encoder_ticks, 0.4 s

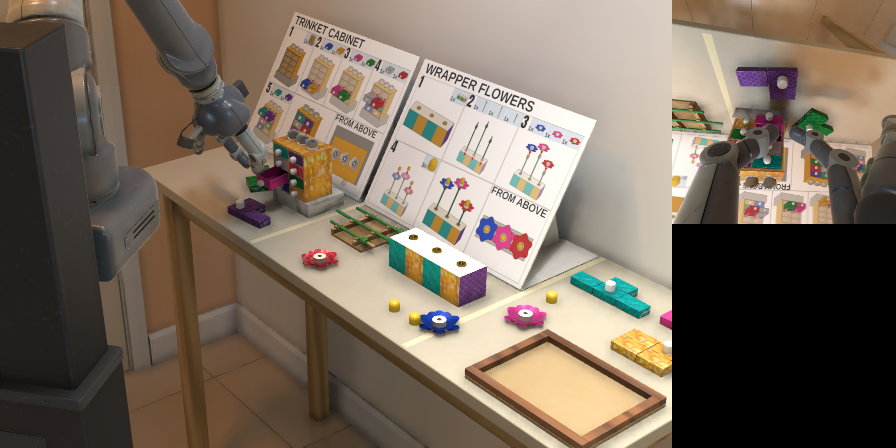R joints -26 40 -30 119 42 4 -93, 628 -63 901, 39 -24 -89, 56 83 2, 13, tips 0 -19 175, 30 123 158, 0 17 178, -30 124 157. Torso joints 812. Base. Camera -1094 -684 1680, 86 23 -45, 25 -97 -2
1750,2507,1710,3403,2531,2089,986,13,0,-19,175,30,123,158,0,17,178,-30,124,157,812,0,0,2048

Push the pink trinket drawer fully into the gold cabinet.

1807,2506,1819,3460,2543,1919,1034,13,0,-19,175,30,124,157,0,17,178,-30,124,157,812,0,0,2048
